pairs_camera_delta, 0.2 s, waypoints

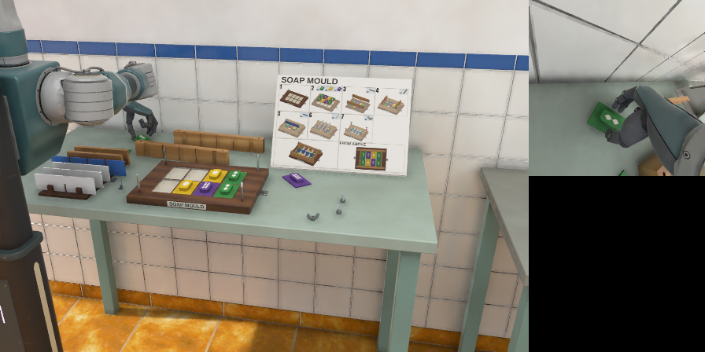R -442 -154 1882, 0 91 41, 83 -23 51, 43, tips 15 17 125, 24 75 126, 6 76 125, -10 40 66, -21 39 59. Base. Camera 669, -1 -91 -42

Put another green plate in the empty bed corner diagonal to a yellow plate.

position x=+0 y=+9 z=+4 rotation rx=+0.1 ry=+0.1 rz=+0.0 grip=-10 thumb thumb_x=+0 thumb_y=+6 thumb_z=+0 index index_x=+0 index_y=-6 index_z=+0 middle middle_x=+0 middle_y=-5 middle_z=+0 ring ring_x=+0 ring_y=+0 ring_z=+0 little little_x=+0 little_y=+0 little_z=+0 | base forward=+0 left=+0 turn_left=+0.0
